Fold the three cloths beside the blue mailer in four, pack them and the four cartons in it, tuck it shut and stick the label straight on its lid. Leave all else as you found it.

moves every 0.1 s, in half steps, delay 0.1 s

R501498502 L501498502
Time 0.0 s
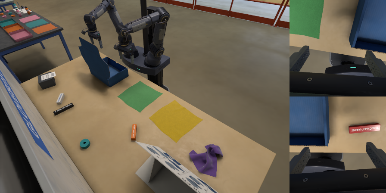C545 R384668585500600500423500563110e412603658 L456670520500600500423500564110e525603556

B500503500
B501510500
B502520500
B504531500
R506498498 L506500498 B505540500
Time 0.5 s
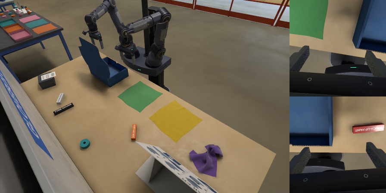C545 R389668579500600500423500564110e417603651 L461670514500600500423500564110e531603550

B505547500
B506555499
B506561499
B507564500
B507565500
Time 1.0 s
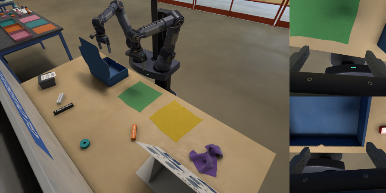C545 R408668559500600500423500564110e434603635 L480670495500600500423500564110e547603533

B507566500
B507565500
B507564500
B506558500
B506552499
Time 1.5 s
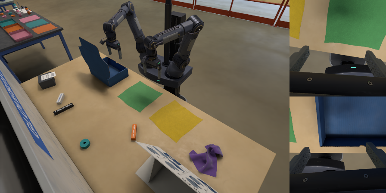C545 R436668531500600500423500564110e463603605 L508670467500600500423500564110e576603503

B505545499
R499500503 B504537500
B503528500
B502518500
B501508500
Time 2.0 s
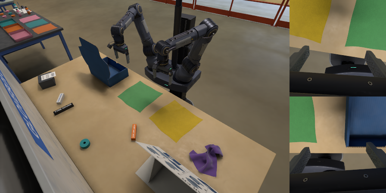C545 R448668518500600500423500564110e476603592 L520670454500600500423500564110e589603490

hold
hold
R502500499500502500500 L498498501500502500500
R506500494500504500500 L497500499500504500497
R508500491500508500500 L492500501500508500500
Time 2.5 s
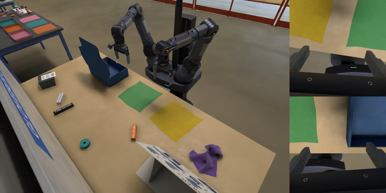C545 R448669518500600500424500565110e476603591 L520670454500600500424500565110e589603489

R511502488500514500494 L485500501500514500494
R513506481500518500500 L479500499500518500500
R515508476500522500490 L476502497500522500500
R518510471500528500500 L472504497500528500496
R519512467500532500495 L467506496500532500490
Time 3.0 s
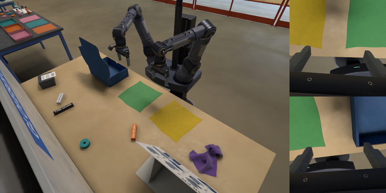C545 R451670513500600500435500576100e475603588 L514670453501600500435500576100e585603487

R518514465500534500500 L465510497500534500500
R515516463498534501495 L465512495499534503496
R513518464498534501500 L465512495499534503500
R512518467500534500496 L467514494500534500495
R510520465500536500500 L468520493500536500500
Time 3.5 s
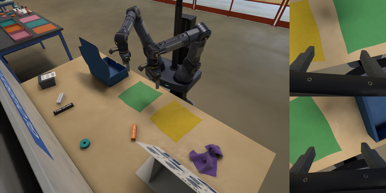C545 R456675502500600500466500594086e473604577 L503674451500600500466500594085e575606481

R506522467500536500495 L470522493500536500495
R503522470498536501500 L470522493498536501500
R499522471498534501495 L470524493498534501495
R497524472500534500500 L472526492500534500500
R494524470500536500494 L472528492501536502495
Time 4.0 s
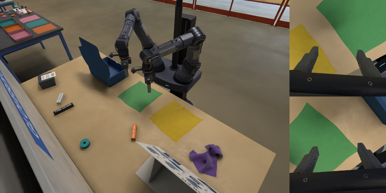C545 R456681494500600500496500600076e471605570 L496680449501600500496500600075e569609477

R493524471498536501500 L476530491501536502500
R488526470498536501495 L476532491500536500495
R485528467500534500500 L476534491498534501500
R485532467500534500495 L478536490498534501495
R486532469498534501500 L482536489500534500500
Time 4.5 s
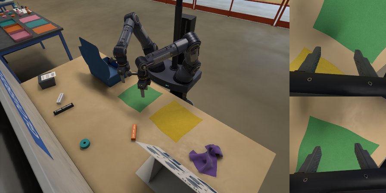C545 R452689485500600500530500596061e470608559 L489689446500600500529500596061e562614472

R486536469498536501495 L480538490500536500495
R486540469500536500500 L482540489500536500500
R484542471500534500495 L484542489500534500495
R484544476500534500500 L486542488500534500500
R486546482500532500500 L486540488499532503500
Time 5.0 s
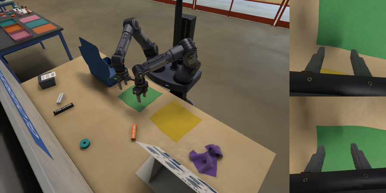C545 R448700476500600500560500580050e469613548 L483701443501600500559499580050e555620466

R489546487498518501500 L488542489499518503500
R492546490498506501500 L493546492500506500500
R493544492 L494544494
R494538496 L494538496
R497526499 L499526498
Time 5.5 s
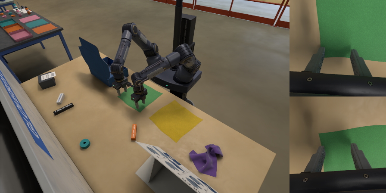C545 R445713472501600500569500573050e467618540 L480713440501600500569499573050e551626462

R500516500 L500516500
hold
hold
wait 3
L503498501
R503496501 L503496501
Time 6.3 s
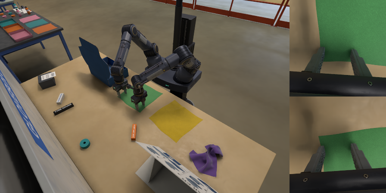C545 R445716472501600500569500573050e466620538 L480716440500600500569500573050e550627461

hold
R503498501
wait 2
R501500502 L503500501
R501502502 L503504501
R501504502 L501506502
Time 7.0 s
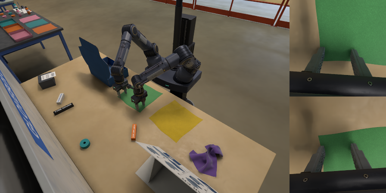C545 R445716472501600500569500573050e466620538 L480716440500600500569500573050e550627461

R501506502 L501506502
R501506502 L501504502
R503504501 L501504502
R503504501 L501506502
R503506501 L503508501
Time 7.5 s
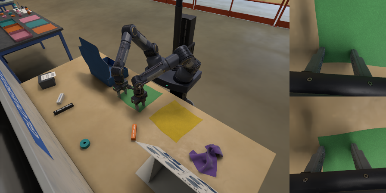C545 R445717472500600499569500573051e466620538 L480717440500600500568500573050e549628461

R501508502 L503506501
R501506502
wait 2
R501506502500500500495 L503506501500500500495
hold
R501504502 L503504501
hold
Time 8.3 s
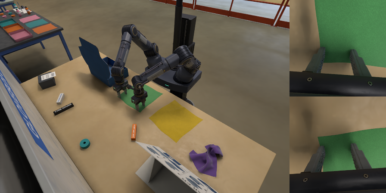C545 R445717472500600499569500573051e466620538 L480717440500600500568500573046e549628461

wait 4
L501506502
hold
hold
R503506501 L503504501
hold
hold
R501504502 L501506502
hold
hold
L503504501
hold
R503506501
L503506501
R501504504
hold
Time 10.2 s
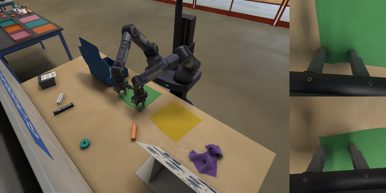C545 R445717472500600499569500573046e466620537 L480717440500600500568500573046e549628461

hold
R501506502
L503504501
R503504501
hold
L503506501
hold
hold
R501506502
hold
L501504502
R501504502
L503506501
hold
hold
hold
hold
L503504501
R501506502
hold
R501504502 L503506501
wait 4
R501506502
hold
R501504502502500499495 L503504501500500500495
hold
R503506501500500500500 L501506502
hold
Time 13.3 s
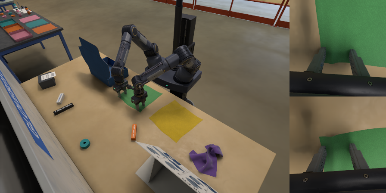C545 R445717472500600499569500573044e466620537 L480717440500600500568500573041e549628461

R501504504
hold
L503504501
R501506502
hold
L503506501
hold
R501504502
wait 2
R501506504
hold
L503504501
R501504502
hold
L503506501
R501506502
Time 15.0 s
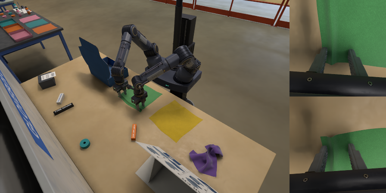C545 R445717472500600499569500573041e466620537 L480717440500600500568500573041e549628461

hold
hold
hold
R501504504
hold
hold
R501506502 L503504501
hold
hold
R501504502 L503506501
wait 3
R501506502
hold
hold
R501504502
hold
hold
L503504501
hold
R501506504
L503506501
R501504502
hold
hold
R501506502
hold
hold
R501504502500500500495 L503504501500500500495
hold
R501506502 L501506502500500500495
hold
R501504504
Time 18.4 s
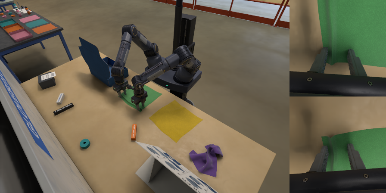C545 R445717472500600499569501573036e466620537 L480717440500600500568500573036e549628461

L503504501500500500497
R501506502
L503506501
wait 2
R501504502
L503504501499500498503
R501506502
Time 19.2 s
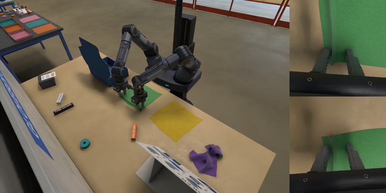C545 R445717472500600499569500573035e466620537 L480717440500600500568500573033e549628461

hold
L503506501
R501504502
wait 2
R501506502
hold
L503504501500500500497
L503504501500500500490
L503506501500500500497
R501504502
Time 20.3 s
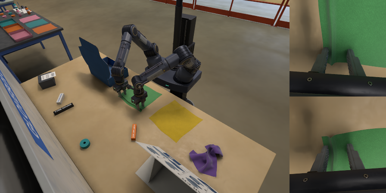C545 R445717472500600499569500573035e466620537 L480717440500600499568500573036e549628461

hold
L503506501500500500508
R501506502 L503504501
hold
R501504504500500500495 L503506501500500500496
hold
R501506502 L503506501500500500495
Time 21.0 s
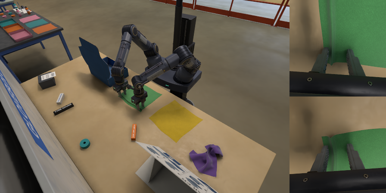C545 R445717472500600499569501573035e466620537 L480717440500600499568501573035e549628461

hold
L503504501
hold
R501504502502500499494 L503506501500500500495
hold
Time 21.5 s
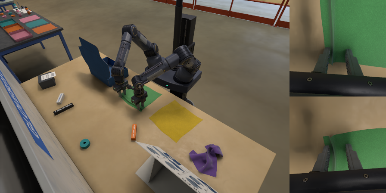C545 R445717472500600499569501573031e466620537 L480717440500600499568500573030e549628461

R501506502500500500500
hold
R501504504500500500496 L501504502500500500495
hold
R501506502500500500497 L503506501
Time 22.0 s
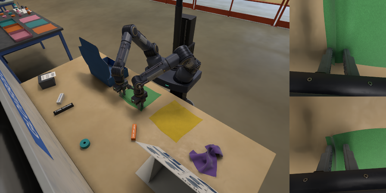C545 R445717472500600499569501573021e466620537 L480717440500600500568500573020e549628461

hold
R501506504502500499497 L503506501500500500495
hold
R501504502
hold
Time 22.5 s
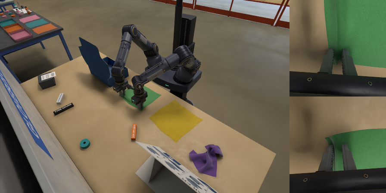C545 R445717472500600500569500573016e466620537 L480717440500600499568501573016e549628461

R501506504500500500494 L503504501499500498495
hold
L503506501500500500497
hold
R501504504502500499497 L503506501502500499497
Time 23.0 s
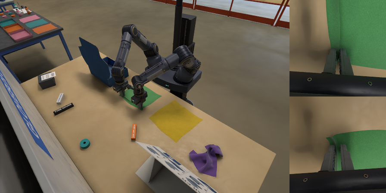C545 R445717472500600499569501573011e467620537 L480717440500600499568501573007e549628461

R501506504
L503506501500500500505
hold
R501506502500500500495 L503504501499500498495
hold
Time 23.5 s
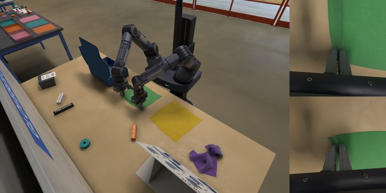C545 R445717472500600500569501573002e467620537 L480717440500600500568500573005e549628461

R501506504 L503506501
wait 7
R501502504 L503502501500500500500
R501498504 L503498501
R501492504498500501500 L503492503499502503500
R501482504 L505484503497502503500
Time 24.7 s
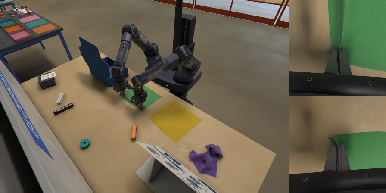C545 R445717472500600500569500573002e467620538 L480717440500600500569500573003e550627461

R504474505497502503500 L506474504497500503500
R506472506496502506500 L506472506496500506500
R510468511492500509500 L510468511492500509500
R513466515490500509500 L513466515490500509500
R514468518490500509500 L516468518490500509500
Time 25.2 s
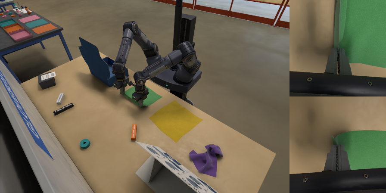C545 R446711473496600495569506572002e470615543 L482711441495600495569507572003e555622464

R518472522489500510500 L519472521489500510500
R520478523489500510500 L522478522489500510500
R520482523489500512500 L522482522489500510500
R520488523489500512500 L521488520489500510500
R520490523489500512500 L521490520489500510500
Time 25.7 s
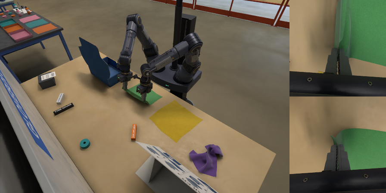C545 R452704479485598484567522571002e477606556 L487704447484597484567522571003e566612472

R520492523489500510500 L520492523487500511500
R520494523489500510500 L521494525487500511500
R522496522489500512500 L523496524489500510500
R523500524487500513500 L522500522489500512500
R523506524487500513500 L522506522489500512500
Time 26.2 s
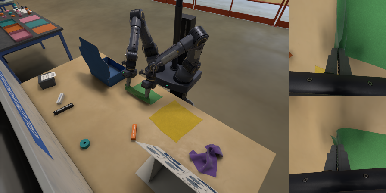C545 R457703484476594475564535568002e481603563 L492703452475593474565536568003e573608478

R521512525489502512500 L523512524489500510500
R521516525489502512500 L523518524487500511500
R520520523489500510500 L522520522487500511500
R519522521490500509500 L521522520490500509500
R519524519492500507500e556496484 L518522517492498507500
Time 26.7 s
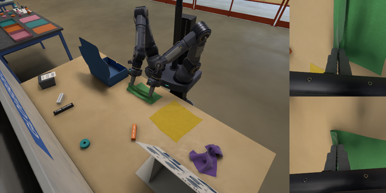C545 R463706491466587465560549563002e489600567 L498706458465587464560550563003e577604485

R516526518494500506500e585498470 L516524516493498504500
R511524515496500506500e597504462 L511524515495500504500
R508520510e589510464 L510520511497500503500
R505514509497500503500e568514471 L507516508497500503500
R504510505497500503500 L506512504
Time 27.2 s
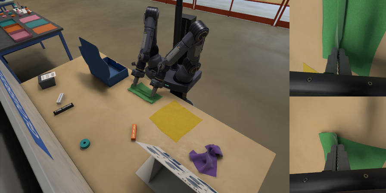C545 R466713495462583460557555560002e513602558 L502713462461583459557556560003e574604486

R504506505 L503506503
L501502502
hold
hold
hold
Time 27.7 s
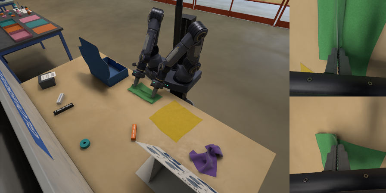C545 R467715495461583459557556560002e516602557 L502715463461582459557557560003e573604486

hold
hold
R499500503
hold
hold
R501500502
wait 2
R501496502500502500500 L503496501
R503494503 L503494501500502500500
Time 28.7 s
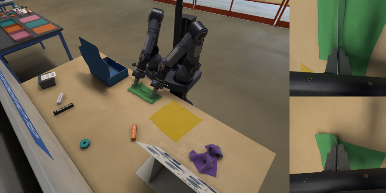C545 R467715495461583459557556560002e516602557 L502715463461582459557557560003e573604486

R508492504500504500500e501498510 L501492502500504500500
R513492506501506497500e501496515 L502490499502504499500
R515492508503508497500 L502490499501506497500
R517492507503508497500 L502492499501506497500
R517494507502508499500 L503494497501506497500
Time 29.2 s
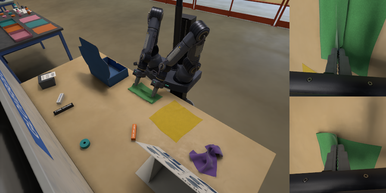C545 R470713496460584463561554557002e515601561 L503713462460583461560555558003e576604486

R517498507502506499500e516502505 L505496496502506499500
R518500509502504499500e520502504 L508498498502506499500
R517502507e520502504 L508500498501504497500
R518504509e523504501 L507502496
R518506509e523504501 L507506496
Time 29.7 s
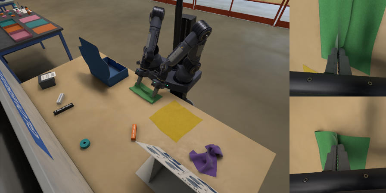C545 R474713498460585465564553556002e520602562 L504713461460585465563553556003e578604486

R515506506e519504500 L508506498
R510504505e515504499 L506506498
hold
hold
hold
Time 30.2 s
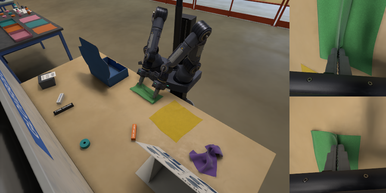C545 R477714499460585465564553556002e523603562 L505714460460585465563553556003e578604486

R501498502500500500510 L501496502500502500510
R501498502499500498519 L501496502500502500519
R501494504e504500507 L503492501
R504490507500500500528e511500515 L506488504500500500534
R515482514e511496532 L515482514
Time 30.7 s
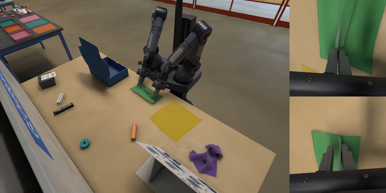C545 R477714499460585465564553556022e523602563 L505713460460585465564553555003e579604486

R521474520500500500510e509494547 L521476520499500498533
R521470518501498497500e500492551 L519470521501498497500
R516470516505496496500e486490547 L516468516505496496505
R509470510509492495500e462488538 L509470508509492495500
R506472504511490494500e444486529 L504474505513490494500
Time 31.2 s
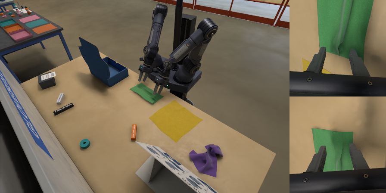C545 R482706503463587467564550559045e521600576 L510706464462586467564550558046e590603491

R501474504513488494500e440490524 L501474504515488493500
R501474502515488493503 L501474502514488491500
R503474501515488493500 L501474502512488492503
R501474502512488492504 L501474502513488494500
R501474502512488492500 L501472502515488493500
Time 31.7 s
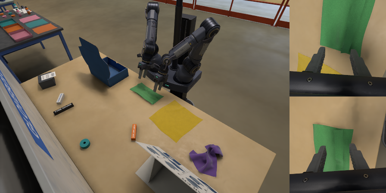C545 R482700503471592473560539570045e509598581 L510700464471592473560539570049e592603491

R500474500513490494505 L498474501514490491500
R497478499513490494500 L497478499510490492500
R497482499509492495500 L497482499509492495500
R498488501507494496500 L500488500507494496500
R501492502 L501494502
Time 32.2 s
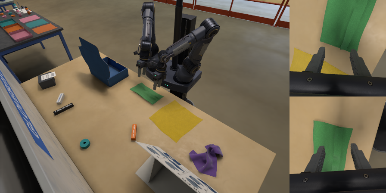C545 R482694503479596481555527579050e502598582 L510693464479596482555527579049e591603490

L501496502500498500500
hold
hold
hold
R500500500502498499500 L502498499
R499500498502494499504 L506498498502502499500
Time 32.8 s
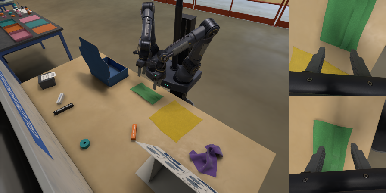C545 R482693503481597482554525580050e501598581 L510693464481597483554525580049e590603490

R501500496502488499500 L509496495
R502498493504484501509 L514494491501502497500
R503498491506478500500 L518494486503504495500
R504500486508474499507 L522492482503506495500
R503500484508470499500 L523490480503506495500
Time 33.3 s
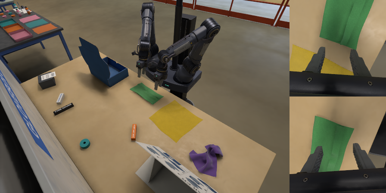C545 R482693501483597484543522588059e501598579 L513692462482597485556522580049e592603490

R503500482508466499506 L527490479503506495500
R503502482510466497500 L527490479504506494500
R504502480510466499506 L526488477503506495500
R506500479510464499500 L526490477503508495500
R506500479508464499506 L526488477504508492500
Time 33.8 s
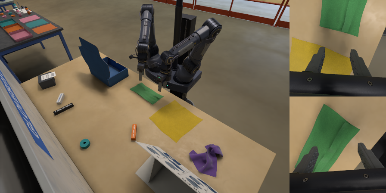C545 R482694496488599489514513598078e500599571 L519689455486598489562517577049e594603491

R506502479508466498500 L526488477504506492500
R507504477508466498506 L524488477503506495500
R510506472506464498500 L525488475503506495500
R510510467505464496506 L525486475504506494500
R510514465505464496500 L524488475504506494500
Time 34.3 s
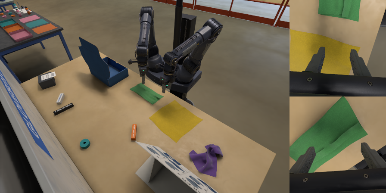C545 R484695489493600493481505598090e499600562 L526686448491599493568511573049e595603491

R510516465505466496506 L522488476503506495500
R512520467505464496500 L523486474503506495500
R512522471505464496506 L522486476503506495500
R508526479505466496500 L520486477503506495500
R506530485504466499500 L519486475503506495500
